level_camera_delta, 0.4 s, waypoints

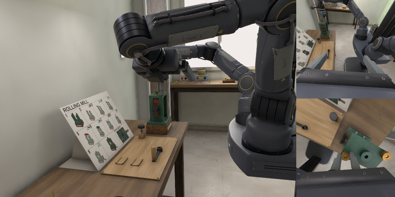R 62 225 1300, 0 100 0, -28 0 96, 25. L 57 70 657, 39 47 79, 90 -2 -43, 110. Base. Camera 459, -1 19 98, 100 5 0

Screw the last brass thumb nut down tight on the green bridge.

R498501500499595500490 L500500500 B500500500
